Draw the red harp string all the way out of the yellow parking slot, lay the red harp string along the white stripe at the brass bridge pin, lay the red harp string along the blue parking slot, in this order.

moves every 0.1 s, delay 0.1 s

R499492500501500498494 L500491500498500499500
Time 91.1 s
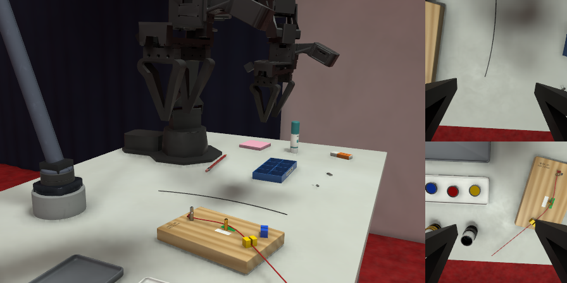C514 R490523383499600499535501594066 L529537451499600501535499594066

R503501501499503497500
R508515504497507495487
R514529507494512493500
R518541509492514491492
R521545510491516490500
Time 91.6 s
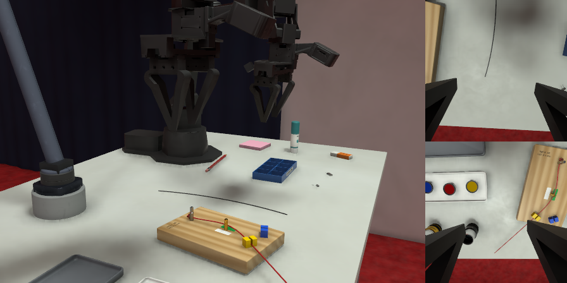C514 R494530385504600494545504589044 L529537451499600501535499594066

R523545511491517488491
R526543513491518487500
R530539516492518486492
R531537517492518486500
R532535517492518485493
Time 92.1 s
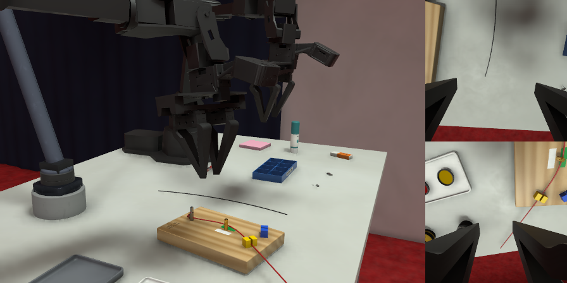C514 R502546389515597480565506576028 L529537451499600501535499594066

R530533517492518486500
R529531516491518487495
R528528516492517488500
R527524515492515489500
R522516513494512491500
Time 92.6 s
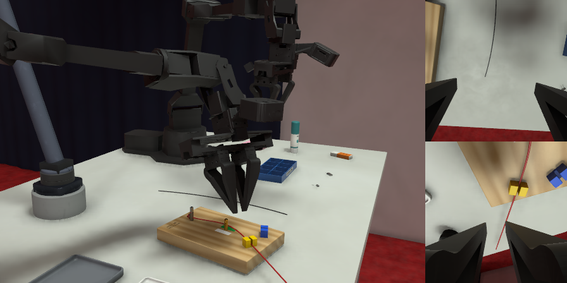C514 R514562395523590463584502555016 L529537451499600501535499594066

R515507509
hold
hold
R503492501
R503495495498503497500
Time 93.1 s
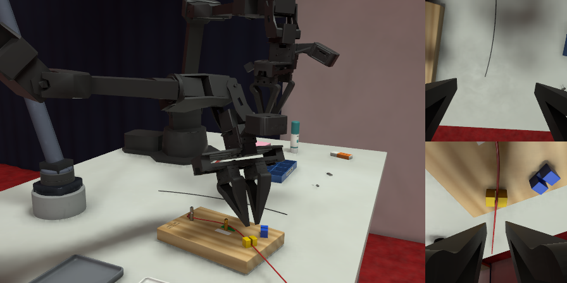C514 R517566396523588458587501549016 L529537451499600501535499594066

R504499488496506496500
R506503482495507494500
R509507479496507494500
R511510477497505495500
R512511477
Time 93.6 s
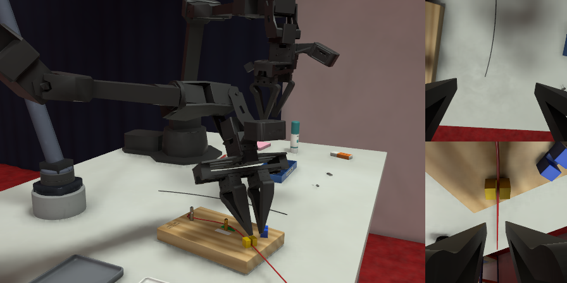C514 R519569391524584452590498543016 L529537451499600501535499594066

R510514481499502497500
R507515487
R505512493
R503509496
hold
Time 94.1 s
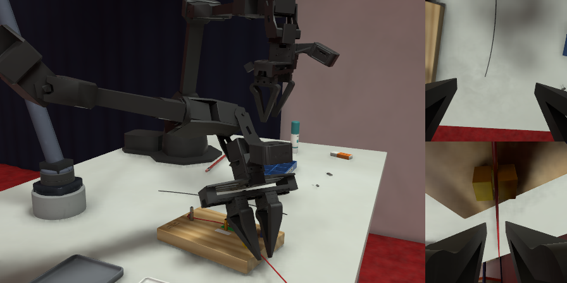C514 R521576386525583451591497541016 L529537451499600501535499594066

hold
hold
R503496498500500499484
hold
hold
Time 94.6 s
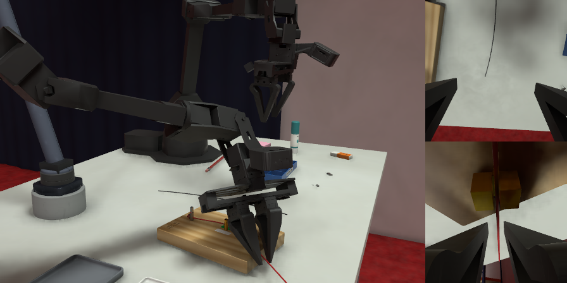C514 R521577386525583451591497541009 L529537451499600501535499594066

hold
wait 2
R505477502503499496500
R506460504505498494500
R504447507505496494500
R501435510504493494500
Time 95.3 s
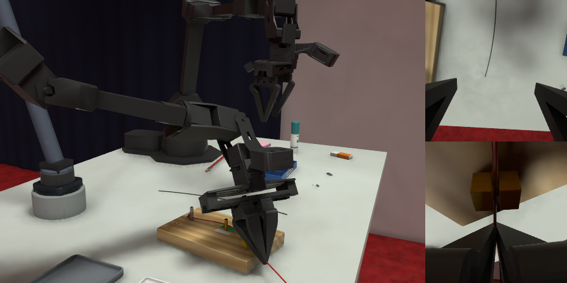C514 R521576386525584451591497542000 L529537451499600501535499594066

R498434511502490495500
R498440511499486495500
R500449505498482493500
R500458498497481492500
R501466496498485492500
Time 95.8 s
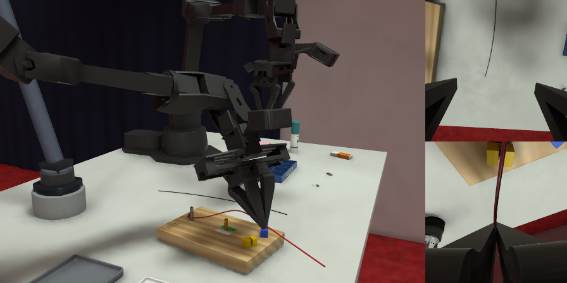C514 R520563388536581454581497558000 L529537451499600501535499594066

R501471497500490493500
hold
hold
R505483499500495493500
R508493497497492491500
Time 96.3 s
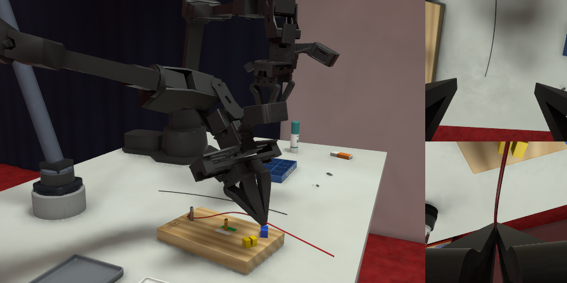C514 R520562387541579455576497565000 L529537451499600501535499594066

R512510497495486491500
R516521500495482493500
R524515511498479495500
R531505520500478497500
R532499526501478499500
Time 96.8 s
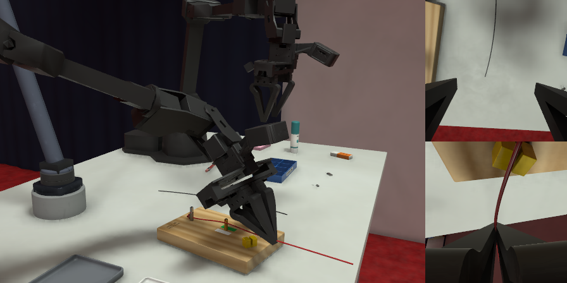C514 R525570388555574461561497579000 L529537451499600501535499594066

R532493531502479499500
R528490533504480500500
R524490532504482501500
R520493527504485502500
R516496521503488501500
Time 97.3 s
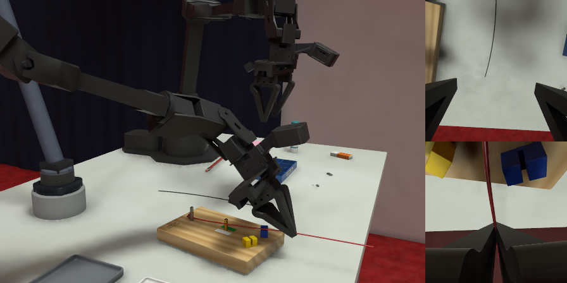C514 R534571400560577478536498593000 L529537451499600501535499594066

R512497516503491500500
R509496514502494498500
R507494511502496498500
R506493509
R505492507501498498500
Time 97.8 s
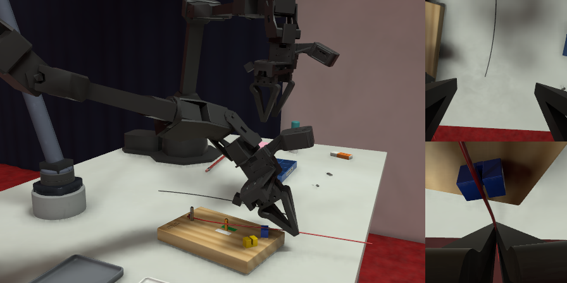C514 R536574406560579485526498596000 L529537451499600501535499594066

hold
hold
hold
R505489502499498498500
R505490500496496498500
R505493500495494499500
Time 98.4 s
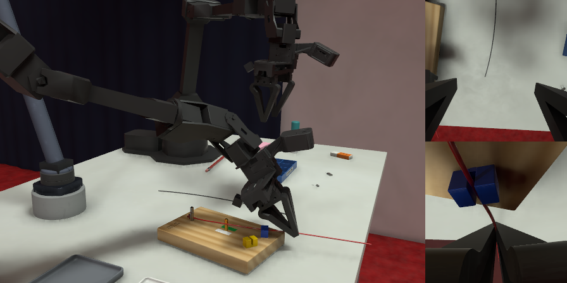C514 R536575406560579485524500597000 L529537451499600501535499594066

R505495501495493499500
R505495503497494498500
R506495505499495497500
R506493505501497497500
R506493503
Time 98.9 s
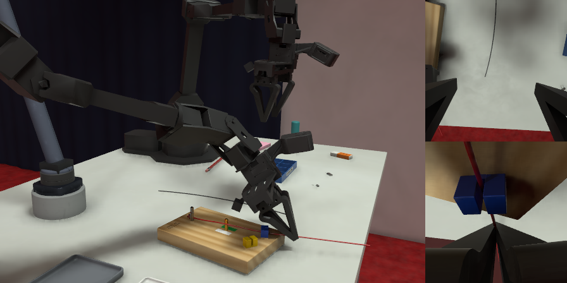C514 R536576407560579485517505598000 L529537451499600501535499594066

hold
hold
R505492501501499498514
hold
hold
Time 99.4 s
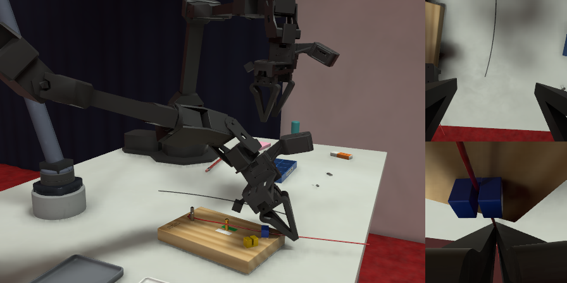C514 R536577407560578486516506599005 L529537451499600501535499594066

hold
R505488501502500498500
R507468502508498499500
R508445501513496501512
R501423497515496504500
R491404493514497507527
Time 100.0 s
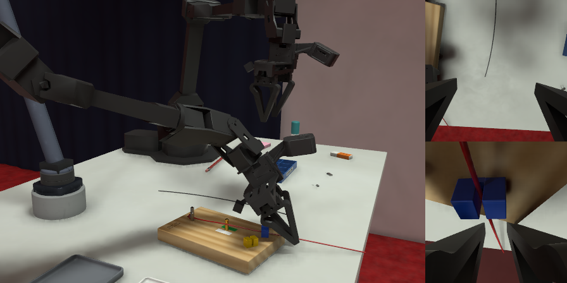C514 R536577407557581489514504599023 L529537451499600501535499594066

R473405488510499508500
R461418485506500509500
R465439487504500506500
R476458491
hold
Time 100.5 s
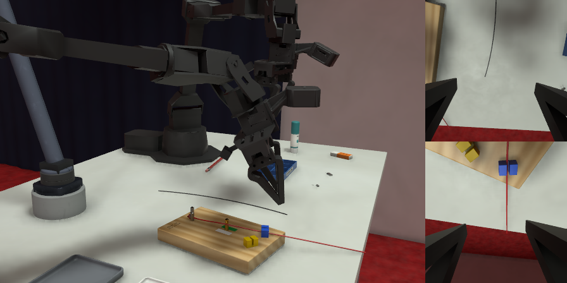C514 R526555402543590497512497599050 L529537451499600501535499594066

hold
hold
hold
hold
hold
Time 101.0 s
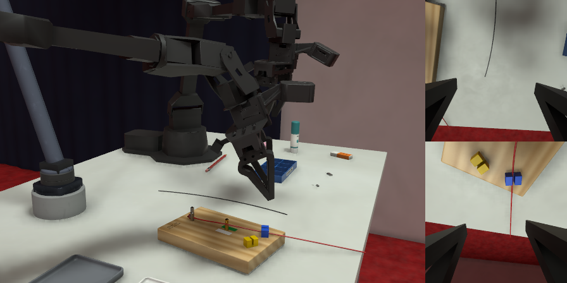C514 R524555401542591497512498599050 L529537451499600501535499594066

hold
hold
hold
hold
hold
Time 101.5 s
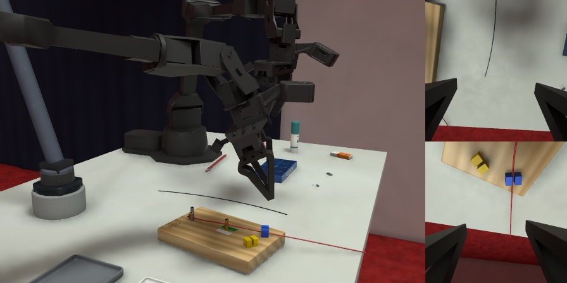C514 R524555401542591497512498599050 L529537451499600501535499594066

done
